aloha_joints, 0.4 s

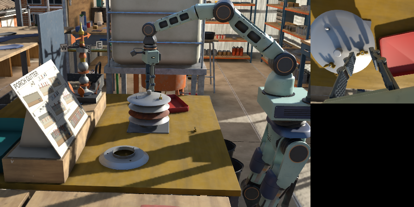R joints 1 46 -11 66 9 69 -33, 642 -80 1067, 0 0 -100, 35 -94 0, 44. Torso joints 438. Base. Camera 556 1664 1548, 3 -95 -31, -100 -4 1
[0.021, 0.795, -0.199, 1.156, 0.152, 1.206, -0.575, 0.32, 0.438, 0.000, 0.000, 0.000]

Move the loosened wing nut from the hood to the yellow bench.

[0.020, 0.794, -0.200, 1.158, 0.152, 1.204, -0.570, 0.16, 0.438, 0.000, 0.000, 0.000]
